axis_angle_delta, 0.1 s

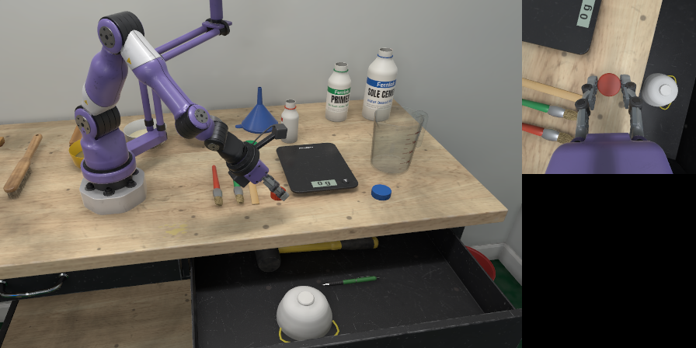R 358 162 975, 30 56 -78, 88 -48 -1, 32. Camera 767 -465 1513, -49 67 -55, 81 59 0

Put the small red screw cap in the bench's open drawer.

position: 1.6 -4.9 0.2; rotation: -0.31 0.16 -0.94 3.2; gripper: 2.4
